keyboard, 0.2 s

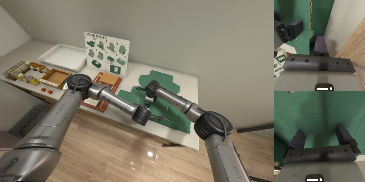R 96 637 314, 0 100 0, 36 0 93, 93. L 43 592 184, 11 95 30, -34 32 -88, 0. Base. Head 18 58. Camera 1472, 0 85 53, 100 0 0

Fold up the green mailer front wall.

L> d5 f12 w15 i1 l1
